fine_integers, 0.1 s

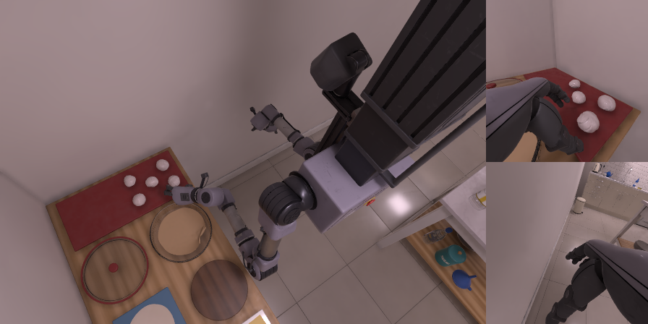R 562 -170 824, 31 6 -95, -14 -98 -11, 96, tips 15 -12 123, 26 105 124, 5 106 125, -16 106 122, -40 102 103. L 425 394 946, 58 -11 -80, -33 -94 -12, 72, tips 15 -3 125, 24 -90 125, 5 -90 126, -11 -40 66, -27 -37 59. Base. Camera -132 549 2242, 35 -32 -88, -54 -84 8
56171,-17036,82442,-30052,2388,-4772,9600,1501,-1207,12306,2592,10543,12443,500,10633,12532,-1610,10619,12174,-3972,10202,10318,42521,39362,94551,-29264,5581,-9804,7226,1452,-309,12486,2446,-9030,12549,500,-9041,12552,-1131,-4003,6570,-2698,-3728,5928,0,0,0

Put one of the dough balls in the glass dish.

56173,-17051,82445,-30051,2388,-4763,9600,1499,-1201,12307,2591,10539,12445,500,10631,12533,-1610,10615,12175,-3972,10200,10320,44660,39725,94207,-29054,4697,-11162,9149,1501,849,12435,2529,-9954,12547,500,-10190,12552,-1146,-4001,6580,-2741,-3783,5892,-22,13,2
